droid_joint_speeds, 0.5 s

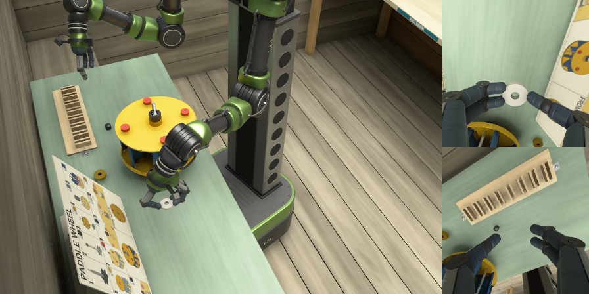R joints 23 1 124 40 -107 126, 447 -300 202, 0 0 -100, -64 -77 0, 49, tips 0 -33 146, 12 33 147, -12 32 147. L joints 16 7 103 18 -76 152, 550 323 125, -1 1 -100, 98 -22 -1, 30, tips 0 25 129, 12 -22 130, -12 -22 130. Torso joints 669. Base. Camera 978 1082 1230, -45 -54 -71, -77 64 -1

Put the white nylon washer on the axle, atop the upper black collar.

[0.00, 0.00, 0.00, 0.00, 0.00, 0.00, 0.62, 0.000, 0.000, 0.000, 0.000, 0.000, 0.000, 0.000, 0.000, 0.000, -0.36, -0.20, 0.54, 0.02, -0.34, 0.06, 0.78, 0.000, 0.000, 0.000, 0.000, 0.000, 0.000, 0.000, 0.000, 0.000, 0.000, 0.000, 0.000, 0.000]
